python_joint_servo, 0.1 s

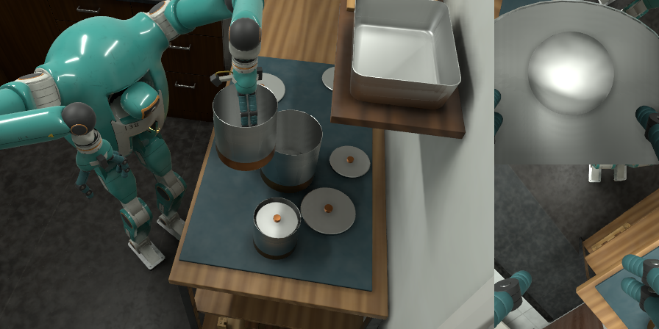R joints 125 89 -91 122 118 -90 -32, 353 -259 1112, 0 0 -100, 0 100 0, 82, tips 0 -50 146, 12 49 147, -12 49 147. L joints 127 46 -84 65 118 -105 13, 506 103 1218, -1 1 -100, -80 60 1, 124, tips 0 64 148, 12 -76 146, -12 -76 145. Torso joints 474. Base. Camera 1077 -494 2051, -42 45 -79, 73 69 0
right.servo_j([2.178, 1.547, -1.594, 2.137, 2.058, -1.572, -0.566])
right.gripper.move(0.082)
right.move_thumb(0.000, -0.050, 0.146)
right.move_index(0.012, 0.049, 0.147)
right.move_middle(-0.012, 0.049, 0.147)
left.servo_j([2.225, 0.797, -1.462, 1.143, 2.062, -1.838, 0.226])
left.gripper.move(0.124)
left.move_thumb(0.000, 0.064, 0.148)
left.move_index(0.012, -0.076, 0.146)
left.move_middle(-0.012, -0.076, 0.145)
torso.move(0.474)
base.move(0.000, 0.000, 0.000)

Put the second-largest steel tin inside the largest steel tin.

right.servo_j([2.179, 1.548, -1.594, 2.138, 2.058, -1.573, -0.566])
right.gripper.move(0.083)
right.move_thumb(0.000, -0.051, 0.146)
left.servo_j([2.205, 0.864, -1.476, 1.111, 2.031, -1.861, 0.121])
left.gripper.move(0.126)
left.move_thumb(0.000, 0.091, 0.135)
left.move_index(0.012, -0.100, 0.131)
left.move_middle(-0.012, -0.097, 0.133)
